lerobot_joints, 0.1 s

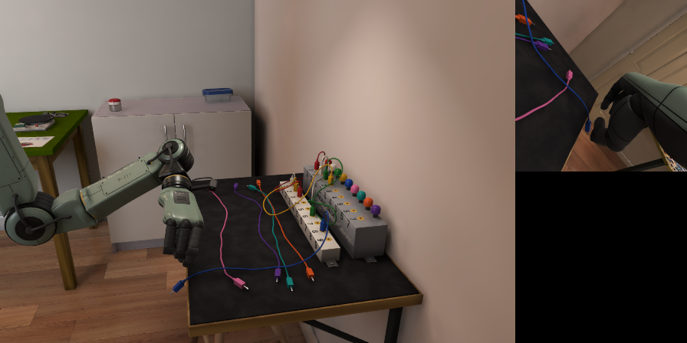R joints -5 5 110 -63 -111 56, 466 -161 32, -22 -35 -91, 15 -93 32, 10, tips 23 36 129, 23 77 131, 8 52 89, -14 49 80. Torso joints 538. Base. Camera 443 -872 529, 24 90 -38, 97 -25 0
{"j1.pos": -4.6, "j2.pos": 5.3, "j3.pos": 109.6, "j4.pos": -63.3, "j5.pos": -111.4, "j6.pos": 55.7, "grip.pos": 8, "thumb_x.pos": 22.5, "thumb_y.pos": 35.8, "thumb_z.pos": 129.0, "index_x.pos": 23.4, "index_y.pos": 76.7, "index_z.pos": 130.5, "middle_x.pos": 8.2, "middle_y.pos": 52.1, "middle_z.pos": 89.3, "ring_x.pos": -13.6, "ring_y.pos": 48.8, "ring_z.pos": 80.0, "t1.pos": 537.6, "forward.pos": 0.0, "left.pos": 0.0, "turn_left.pos": 0.0}

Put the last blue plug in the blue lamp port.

{"j1.pos": -3.0, "j2.pos": 4.1, "j3.pos": 111.2, "j4.pos": -59.7, "j5.pos": -111.6, "j6.pos": 59.1, "grip.pos": 8, "thumb_x.pos": 22.6, "thumb_y.pos": 35.7, "thumb_z.pos": 129.0, "index_x.pos": 23.0, "index_y.pos": 77.1, "index_z.pos": 130.4, "middle_x.pos": 8.2, "middle_y.pos": 52.1, "middle_z.pos": 89.5, "ring_x.pos": -13.6, "ring_y.pos": 48.8, "ring_z.pos": 80.1, "t1.pos": 537.6, "forward.pos": 0.0, "left.pos": 0.0, "turn_left.pos": 0.0}
